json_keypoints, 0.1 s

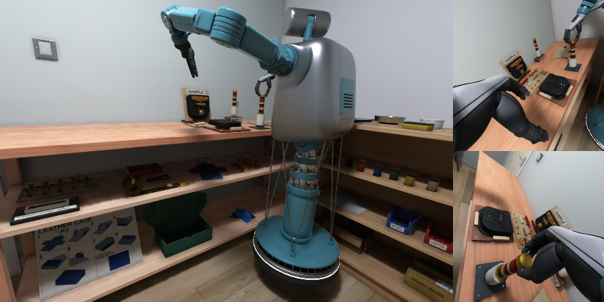R 380 -80 1036, 1 0 -100, 79 62 1, 26, tips 13 25 124, 25 66 125, 6 68 126. L 356 450 1102, -19 -28 -94, -82 58 0, 81, tips 15 1 124, 21 -95 126, 5 -95 125. Base. Camera -459 1005 996, 70 -67 -24, -68 -73 5
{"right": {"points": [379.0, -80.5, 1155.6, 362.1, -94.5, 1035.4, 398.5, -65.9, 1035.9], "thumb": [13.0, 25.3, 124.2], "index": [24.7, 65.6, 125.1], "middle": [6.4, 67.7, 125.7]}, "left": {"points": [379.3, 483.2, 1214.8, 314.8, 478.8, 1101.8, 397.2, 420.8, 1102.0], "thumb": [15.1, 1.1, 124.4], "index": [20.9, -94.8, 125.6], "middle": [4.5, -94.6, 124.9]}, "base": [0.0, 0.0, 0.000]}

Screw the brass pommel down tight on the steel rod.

{"right": {"points": [378.7, -81.5, 1155.7, 361.5, -96.2, 1035.4, 398.6, -66.1, 1035.9], "thumb": [13.5, 25.2, 124.0], "index": [24.6, 66.1, 124.9], "middle": [6.4, 68.1, 125.4]}, "left": {"points": [379.4, 483.2, 1215.0, 315.0, 478.8, 1102.0, 397.3, 420.8, 1102.2], "thumb": [15.1, 1.0, 124.4], "index": [20.8, -95.6, 125.5]}, "base": [-0.1, 0.1, 0.000]}
